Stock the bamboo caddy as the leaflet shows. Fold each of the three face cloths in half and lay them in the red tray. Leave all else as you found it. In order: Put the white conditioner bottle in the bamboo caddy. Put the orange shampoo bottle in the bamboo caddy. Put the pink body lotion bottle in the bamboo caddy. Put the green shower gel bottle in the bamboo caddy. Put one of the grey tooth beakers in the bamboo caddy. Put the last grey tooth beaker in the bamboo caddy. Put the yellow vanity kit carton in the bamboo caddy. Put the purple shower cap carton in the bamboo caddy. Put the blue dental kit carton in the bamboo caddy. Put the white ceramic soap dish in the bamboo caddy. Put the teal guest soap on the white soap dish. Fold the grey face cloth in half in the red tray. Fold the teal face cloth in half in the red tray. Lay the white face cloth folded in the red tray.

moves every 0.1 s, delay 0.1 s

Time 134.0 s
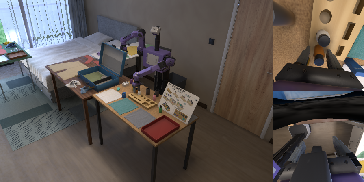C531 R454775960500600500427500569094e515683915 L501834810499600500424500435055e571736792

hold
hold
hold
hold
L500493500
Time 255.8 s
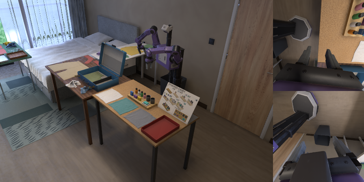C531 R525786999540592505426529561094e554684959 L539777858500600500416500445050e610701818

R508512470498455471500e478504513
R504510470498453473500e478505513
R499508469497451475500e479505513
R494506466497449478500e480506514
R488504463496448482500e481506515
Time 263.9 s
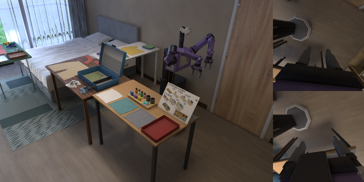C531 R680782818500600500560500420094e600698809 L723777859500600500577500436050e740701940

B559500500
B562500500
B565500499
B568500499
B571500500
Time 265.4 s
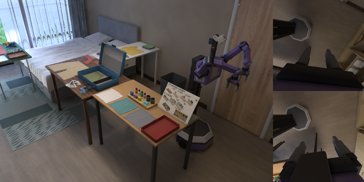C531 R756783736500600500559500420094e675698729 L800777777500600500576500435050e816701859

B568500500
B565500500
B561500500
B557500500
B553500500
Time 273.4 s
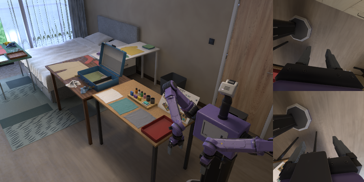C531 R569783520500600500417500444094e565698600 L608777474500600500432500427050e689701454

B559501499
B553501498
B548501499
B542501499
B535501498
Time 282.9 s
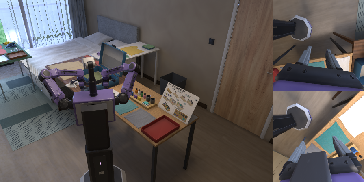C531 R428782720500600500495500600094e496698687 L368777711500600500472500596050e308701651

B519499405
B519499404
R501500499 B520499404
B521499403
B520499402
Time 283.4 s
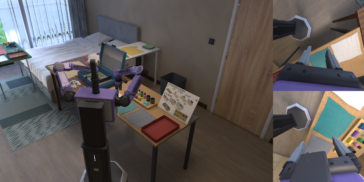C531 R459783720500600500526500596094e513698668 L400777730500600500503500600050e324701692

B520499402
B519498404
L501499499 B519498407
B519499410
B519499415
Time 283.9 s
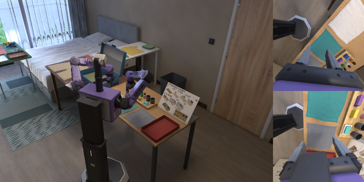C531 R489783711500600500555500583094e524698643 L436777738500600500535500594050e352701726

B517499416
B516499420
B516499425
B515499431
L499500500 B514499435
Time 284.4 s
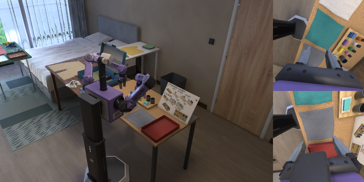C531 R511783695500600500576500565094e527698621 L468777736500600500559500581050e384701748

B512499442
B511499448
R499499500 B510499455
B509499462
L499500501 B507499469
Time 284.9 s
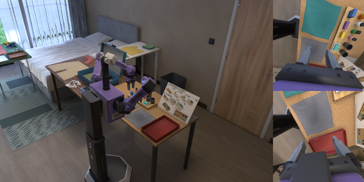C531 R524782682500600500587500550094e525698604 L488777730500600500573500569050e410701757

R500500501 L499500501 B505500476
R499500501 B504500483
L498499500 B503500490
hold
hold
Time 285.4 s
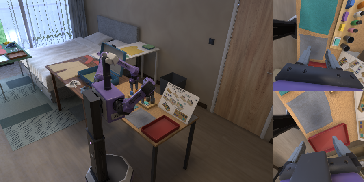C531 R528783676500600500590500544094e523698598 L496777727500600500578500563050e421701760

hold
hold
L500500500
hold
hold
R499506501500499500497 L500506498
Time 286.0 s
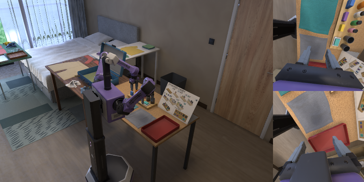C531 R528783676500600500590500544094e523698598 L495777727500600500577500563050e421701760

R498512501500498500491 L500513495
R497522502500496500500 L500524492
R497530502500495500492 L501532489
R496539503500493500500 L502542486500499500500
R496546504500492500492 L502549484e527510500
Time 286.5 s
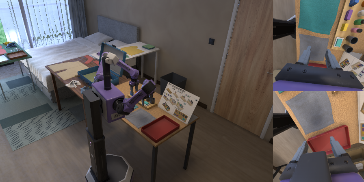C531 R527790677500600500588500548077e525699601 L496785725500600500577500564050e424702760

R495550504500492500500 L502553483e531512499
R495551505500492500491 L501555482500499499500e534514497
R494551505501491500500 L501555482e536514494
R494551505501491500493e516522526 L501556481e538516492
R494552504501491500500e515524527 L501556481500499500500e540518490
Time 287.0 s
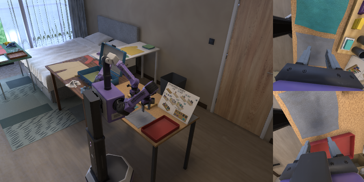C531 R525810679500600499582500558053e531705611 L496807718500600500576500565050e437706758

R495552504501492500497e513525529 L501556482
R496552503500494500500e511526529 L501556485
R497551503500495500500 L501556488499499499500
R498547501 L501552493
R499541501 L500546496
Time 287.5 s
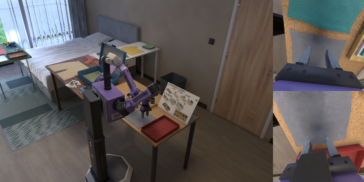C531 R523831681500600499576501565050e536715623 L497830711499600500576500566050e453715754

R499532500 L500536498
R499524500 L499527499
R500514499 L500517500
R500507500
hold
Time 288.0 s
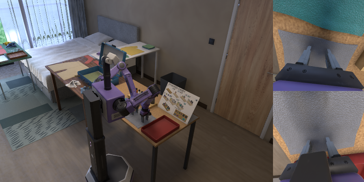C531 R523843681500600500575501566050e538722630 L497843711500600500575500566050e461722751

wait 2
L500500500
R500501500 L500501500
R500502500 L500502500
R500503499 L500503500
R500503499 L500503500
R500504500 L500503500
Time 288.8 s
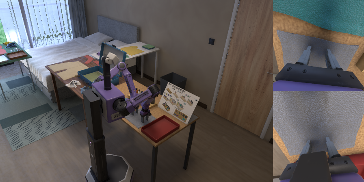C531 R523844681500600500575500566050e538723631 L497844711500600500575500566050e462723750

R500504500 L500503500
hold
hold
R500502499500500500500
hold
L500503500
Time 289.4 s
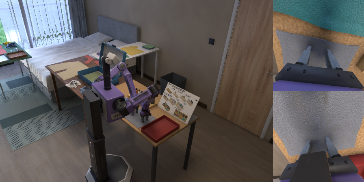C531 R523844681500600500575500566050e538723631 L497844711500600500575500566050e462723750

R500503499500500500493 L500503500500500500493
hold
L500502500
R500502500
R500502500500500500495 L500502500500500501495
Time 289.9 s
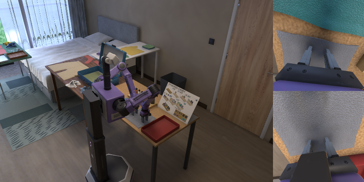C531 R523844681500600500575500566044e537723631 L497844711501600500575500566043e462723750

R500503500
R501500500 L501500500500500500500
hold
hold
L500501500
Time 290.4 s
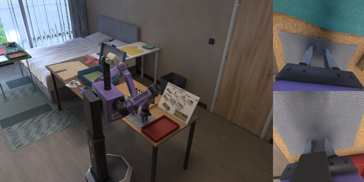C531 R523844681500600500575500566039e537723631 L497844711500600500575500566039e462723750

hold
hold
R500502500
L500502500
hold
R500502500
L500502500
R500503500
hold
L500503500
hold
L500502500
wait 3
L500503500
hold
R500502500 L500502500
hold
hold
R500503500
L500503500
hold
L500502500
R500502500
hold
R500503500
L500503500
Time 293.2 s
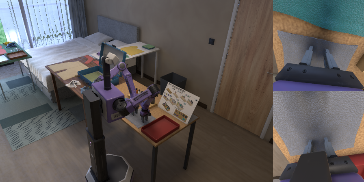C531 R523844681500600500575499566039e537723631 L497844711501600500575499566039e462723750

hold
R500502500 L500502500
hold
R500503500
L500503500
hold
R500502500 L500502500
hold
R500503500
L500503500
hold
hold
R500502500 L500502500
hold
R500503500
hold
L500503500
hold
R500502500 L500502500
hold
R500503500
L500503500
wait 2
L500502500
R500502500
hold
R500503500500500500490 L500503500500500500492
R500503500500500500490
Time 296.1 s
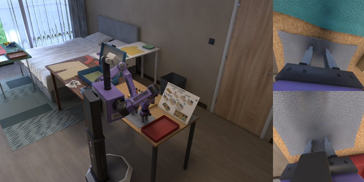C531 R523844681500600500575499566039e537723631 L497844711501600500575500566039e463723749

R501503500500500500497 L500502500500500500494
hold
R501502500500500500492 L501503501500500500494
hold
R501503500500500500494 L501503501500500501494
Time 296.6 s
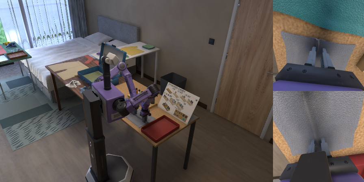C531 R523844681500600500575499566020e537723631 L497844710501600500575499566021e463723749

hold
R501503501500500500494 L501502501500500500493
hold
R501503501500500500497 L501503501500500500497
hold
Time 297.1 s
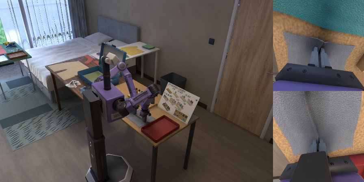C531 R523844680501600500575499566010e537723631 L497844710501600500575500566010e462723749

hold
hold
hold
R502502501
hold
R502503501
hold
hold
hold
L500502501
hold
R502502501 L500503501
hold
R502503501
hold
hold
hold
hold
hold
R502502501
hold
R502503501
hold
hold
hold
hold
hold
R502502501
hold
R502503501
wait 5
R502502501
hold
R502503501
hold
hold
hold
hold
R502502501
hold
R502503501
hold
hold
hold
hold
R502502501
hold
R502503501
hold
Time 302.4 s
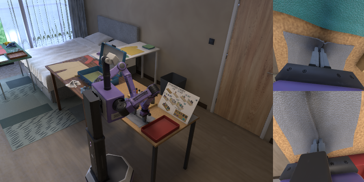C531 R523844680500600500575500566007e537722631 L497844710501600500575500566007e462723750

hold
R502499501 L500500501
R502494501 L500495501
R502487501 L500488501
R501480501500500500490 L500481500
R500473500 L500473500
R500469500 L500468500
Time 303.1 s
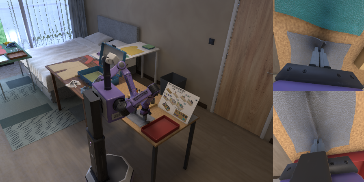C531 R523840681500600500575500566004e537720630 L497840711500600500575500566006e461721750

R500466500 L500466500e482482506
R500465500 L499465500e481483506
R500465500 L500465500e481484506
R500464500 L500464500e480484505
R500465500 L499465500500501501500
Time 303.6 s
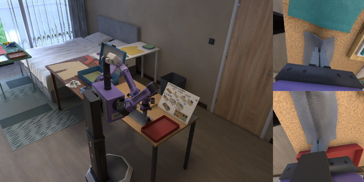C531 R523826681500600501575499566004e534712623 L497826711501600500575500566006e454713752

R500465500e495488479 L499465500
R501465500 L500465500
R501465500 L500465500
R501468500 L500468500
R500472500 L500472500
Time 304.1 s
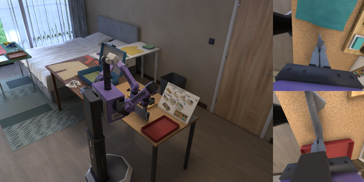C531 R524811681500600501575499566004e532707614 L497811711500600500576500565006e445707753

R500478500 L500478500
R501483500 L500483501
R501490500 L500490501
hold
hold
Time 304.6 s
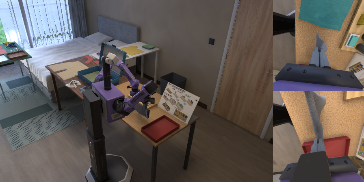C531 R524803681500600500575500566004e530704610 L497804711500600500576500565006e441704753

hold
hold
hold
hold
hold
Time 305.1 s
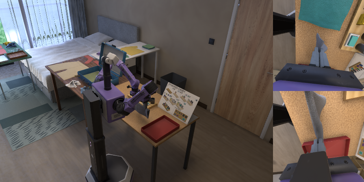C531 R524803681500600500575500566004e530704610 L497803711500600500576500565006e440704753

hold
hold
hold
B500500496
B501500488
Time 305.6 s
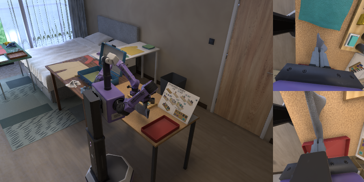C531 R524803681500600500575500566004e530704610 L497803711500600500576500565006e440704753

B501500477
B502500466
R501500498 B503500455
R501500498500501500500 L500500498 B504500446
L501500499 B504500438
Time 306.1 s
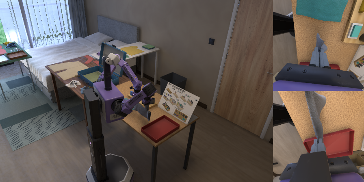C531 R528803670500600500582500557004e526704601 L505803703500600500583500556006e451704752

R500500499 B504500431
B504500425
B504500422
L499499499 B505500419
R500500499 B505500418
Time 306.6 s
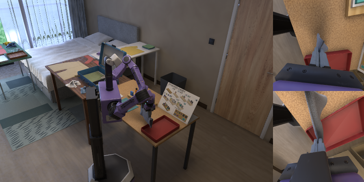C531 R532803644500600500594500533004e513703578 L519804682500600500594500533006e479704744

R500500499 B505500418
L500500500 B505500421
B505500425
B504500430
B504500437
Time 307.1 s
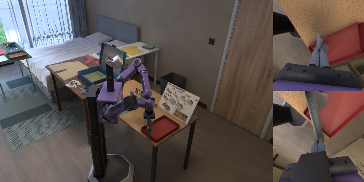C531 R529803615500600500600500505004e491703558 L527803655500600500600500504006e506703726

B504500445
B503500454
R500500501 L500500502 B502500464
B502500475
B501500486
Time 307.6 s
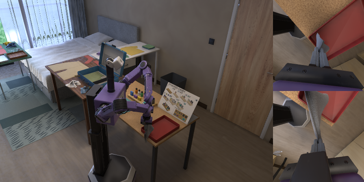C531 R523803599500600500599500487004e474703548 L528803638500600500599500487006e521704710

R501500502 L500500502
R501500501
hold
R500499500500500500500
hold
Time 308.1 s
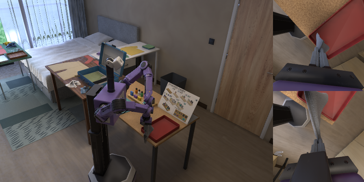C531 R522803598500600500599500486004e472703547 L528803638500600500599500485006e523703708

hold
hold
hold
hold
hold
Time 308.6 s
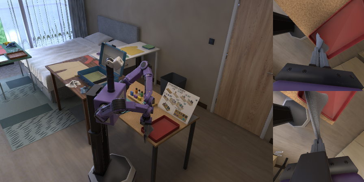C531 R522803598500600500599500486004e472703547 L528803638500600500599500485006e523703708

hold
hold
hold
hold
hold
